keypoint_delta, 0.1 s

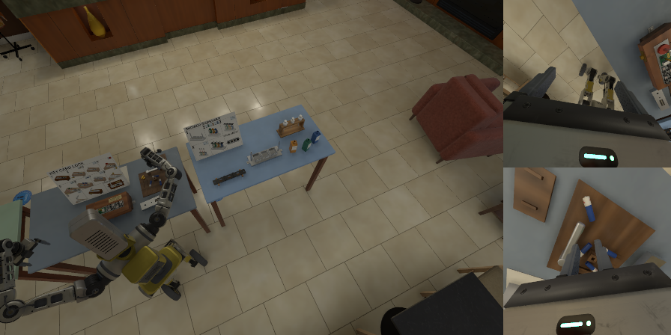R -740 1544 859, 0 100 0, 90 0 -43, 28. L -1167 1307 192, 0 100 0, 44 0 90, 110. Base. Camera 1642, -1 87 48, 100 1 0

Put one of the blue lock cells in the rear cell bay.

R530508533500501498503501504
